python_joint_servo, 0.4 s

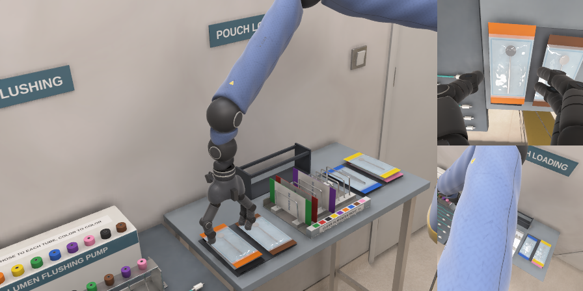R joints 102 0 -130 97 -49 8 -67, 686 118 75, -1 0 -100, -30 -95 0, 94, tips 0 -59 177, 15 57 178, -15 58 178. Torso joints 858. Base. Camera 21 936 859, 57 -69 -44, -79 -61 -6
arm.servo_j([1.779, 0.005, -2.268, 1.690, -0.861, 0.134, -1.176])
arm.gripper.move(0.094)
arm.move_thumb(0.000, -0.059, 0.177)
arm.move_index(0.015, 0.057, 0.178)
arm.move_middle(-0.015, 0.058, 0.178)
torso.move(0.858)
base.move(0.000, 0.000, 0.000)

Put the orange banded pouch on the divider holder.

arm.servo_j([1.721, 0.002, -2.255, 1.654, -0.891, 0.098, -1.202])
arm.move_index(0.015, 0.058, 0.178)
torso.move(0.860)
